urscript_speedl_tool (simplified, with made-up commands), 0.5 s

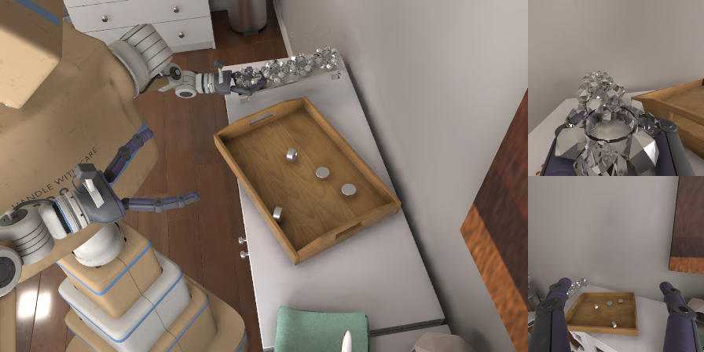R -190 619 522, 81 7 59, 58 14 -81, 126, tips 0 -74 146, 0 74 147. L -55 1006 1173, 100 -1 0, 0 1 -100, 5, tips 0 9 141, 0 -13 140. Camera 1079, -4 78 62, 100 5 0

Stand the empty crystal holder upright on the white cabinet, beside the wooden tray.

right: speedl(in_tool([0.000, 0.001, 0.000, 0.00, 0.00, 0.00]), a=5)
right: rq_move(0)
right: set_thumb([0.000, 0.000, 0.000])
right: set_index([0.000, 0.000, 0.000])
left: speedl(in_tool([-0.005, -0.001, 0.000, 0.00, 0.00, 0.00]), a=5)
left: rq_move(255)
left: set_thumb([0.000, 0.000, 0.000])
left: set_index([0.000, 0.000, 0.000])
